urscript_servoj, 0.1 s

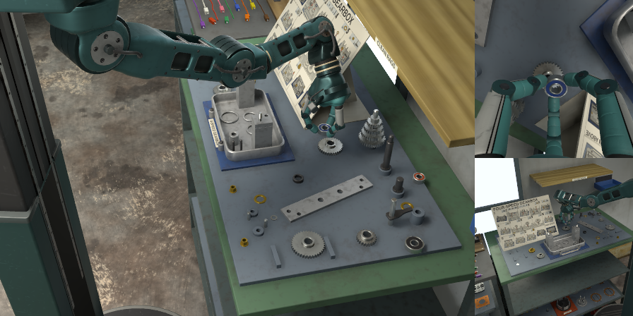R joints -43 53 37 -40 -98 -82, 524 319 943, 0 -1 -100, -53 85 0, 28, tips 0 -20 152, 21 12 152, -20 12 152. Torso joints 749. Base. Camera 385 -923 1941, -5 75 -66, 100 6 -1
servoj([-0.7529, 0.9262, 0.6542, -0.6936, -1.7067, -1.4286])
rq_move(206)
set_thumb([0.000, -0.020, 0.152])
set_index([0.021, 0.012, 0.152])
set_middle([-0.020, 0.012, 0.152])
set_torso([0.749])
set_base([0.000, 0.000, 0.0000])

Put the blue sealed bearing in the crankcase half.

servoj([-0.8407, 0.8063, 0.9049, -0.7070, -1.7960, -1.5165])
rq_move(232)
set_thumb([0.000, -0.004, 0.145])
set_index([0.002, 0.001, 0.142])
set_middle([-0.002, 0.001, 0.143])
set_base([0.000, 0.000, 0.0005])
